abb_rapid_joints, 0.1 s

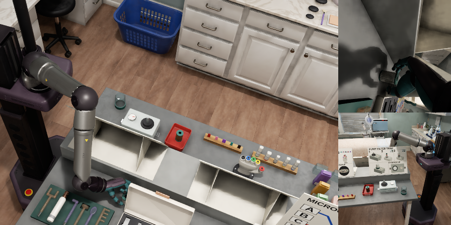R joints 29 75 -26 80 -73 -70 -23, 575 -303 894, 68 -25 -69, 35 94 0, 51, tips 15 14 124, 24 80 126, 6 80 126, -10 40 66, -21 39 60. Torso joints 830. Base. Camera 799 -988 2514, -8 59 -80, 96 27 10
MoveAbsJ [28.9,75.2,-25.6,80.3,-73.2,-69.8,-22.8], vmax, fine, tool0;
g_MoveTo 50.8;
Set_thumb [15.2,14.0,124.5];
Set_index [23.8,79.6,125.6];
Set_middle [5.8,79.9,125.7];
Set_ring [-9.9,40.3,65.9];
Set_little [-21.4,38.9,59.6];
Set_torso [830.1];
Set_base [0.0,0.0,0.0];

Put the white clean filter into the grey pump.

MoveAbsJ [28.9,75.3,-25.6,80.1,-73.2,-69.7,-22.8], vmax, fine, tool0;
g_MoveTo 48.1;
Set_thumb [15.2,16.5,124.5];
Set_index [23.8,77.2,125.6];
Set_middle [6.3,77.0,125.7];
Set_ring [-9.9,40.2,66.0];
Set_little [-20.7,39.1,59.0];
Set_base [-0.1,0.1,0.0];
